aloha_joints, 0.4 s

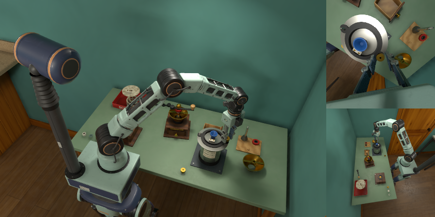R joints 51 43 -4 76 3 62 -109, 380 -478 211, 0 1 -100, 80 -61 -1, 34. Torso joints 416. Base. Camera -604 -461 1274, 69 24 -68, 33 -94 1
[0.895, 0.757, -0.073, 1.319, 0.059, 1.075, -1.897, 0.25, 0.416, 0.000, 0.000, 0.000]

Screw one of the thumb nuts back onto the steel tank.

[0.994, 0.756, 0.089, 1.318, -0.064, 1.078, -2.615, 0.13, 0.416, 0.000, 0.000, 0.000]
